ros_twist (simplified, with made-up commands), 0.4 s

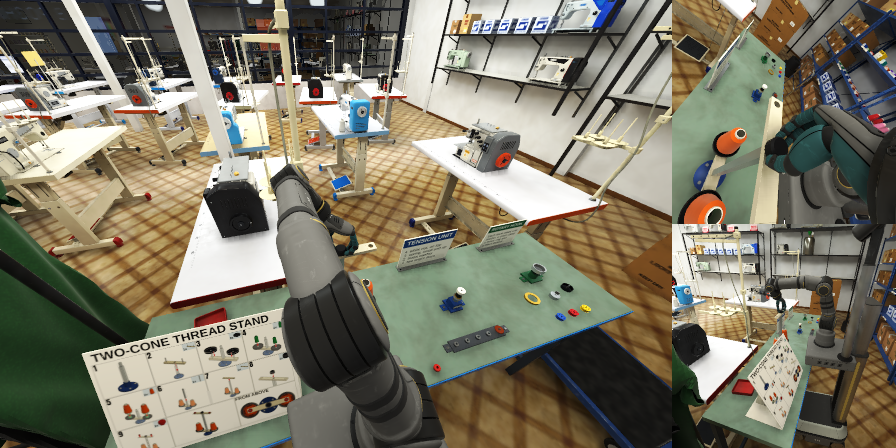R 390 -28 355, 0 0 -100, -49 -87 0, 23, tips 13 21 104, 18 57 105, 3 56 106. Base. Camera 19 128 775, 72 -27 -64, -36 -93 0

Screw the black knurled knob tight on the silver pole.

twist: {linear: {x: 0.001, y: 0.000, z: 0.004}, angular: {x: -0.02, y: -0.01, z: 0.60}}
gripper: {position: 0.025}
thumb: {thumb_x: -0.003, thumb_y: -0.038, thumb_z: 0.010}
index: {index_x: 0.002, index_y: 0.031, index_z: 0.008}
middle: {middle_x: -0.002, middle_y: 0.025, middle_z: 0.008}
cmd_vel: {linear: {x: 0.000, y: 0.000}, angular: {z: 0.000}}
